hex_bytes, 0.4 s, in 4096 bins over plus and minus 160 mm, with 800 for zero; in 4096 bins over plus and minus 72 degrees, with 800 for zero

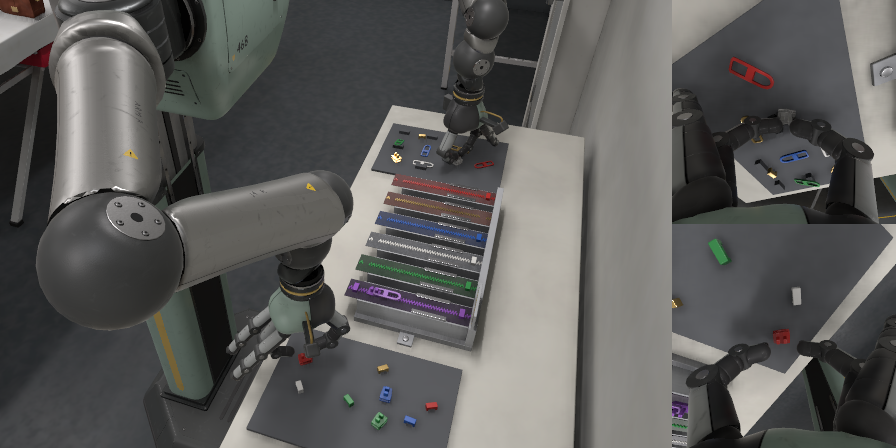R -51 734 521, -3 100 -1, -96 -3 -26, 26, tips 0 -23 129, 23 102 129, 0 21 131, -23 102 129. L 262 742 1028, 2 100 3, -75 3 -66, 7, tips 0 15 129, 23 -96 135, 0 -9 130, -23 -100 132. Base. Camera 761, 0 67 74, 100 0 0

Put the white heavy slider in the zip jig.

800800800800800800CA68008008008008008008008008008008008008298C062F7FE7FA75BFFF8007E57FF80084D83680080080080083B824800800800
